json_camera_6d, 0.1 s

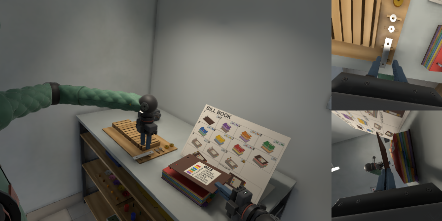R 195 282 767, -53 -33 78, -10 94 33, 2. L -99 165 1002, -9 94 34, 65 31 -70, 33. Base. Camera 605, 10 -93 -36
{"right": {"position": [0.195, 0.282, 0.767], "rotation": [0.844, -0.100, 0.527, -0.097, 0.938, 0.333], "gripper": 0.002}, "left": {"position": [-0.099, 0.165, 1.002], "rotation": [0.758, -0.154, 0.634, 0.646, 0.314, -0.696], "gripper": 0.033}, "base": [0.000, 0.000, 0.000]}

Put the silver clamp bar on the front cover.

{"right": {"position": [0.195, 0.282, 0.767], "rotation": [0.844, -0.100, 0.527, -0.098, 0.937, 0.335], "gripper": 0.000}, "left": {"position": [-0.104, 0.172, 1.007], "rotation": [0.753, -0.169, 0.635, 0.650, 0.340, -0.680], "gripper": 0.033}, "base": [0.000, 0.000, 0.000]}
